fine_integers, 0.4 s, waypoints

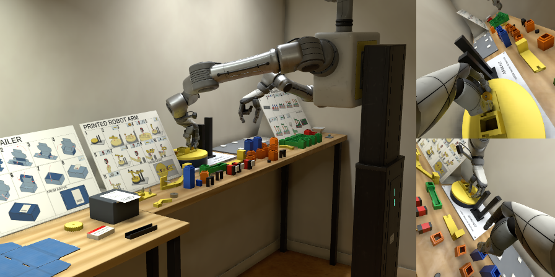R 529 -86 192, 0 0 -100, 89 45 0, 20, tips 14 25 134, 17 76 135, 7 47 80, -11 43 71. L 699 130 85, 0 0 -100, -18 98 0, 20, tips 16 -32 134, 27 -67 135, 6 -70 135, -11 -47 60. Base. Camera -758 2057 604, 57 -80 -20, -82 -58 0
52866,-8599,19177,-16430,-26769,14,1982,1441,2537,13426,1674,7575,13544,666,4703,8003,-1061,4340,7099,69874,12983,8527,-2797,31285,-30,2045,1551,-3186,13384,2660,-6653,13466,587,-7049,13541,-1124,-4707,6021,0,0,0

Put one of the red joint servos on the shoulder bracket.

52846,-8567,19190,-16345,-26896,45,2054,1422,2484,13429,1665,7605,13541,671,4731,7881,-1063,4325,7048,69973,12951,8589,-2802,31214,-64,3465,1444,-2589,13370,2565,-7517,13474,636,-7655,13521,-1123,-4374,6762,35,49,-1
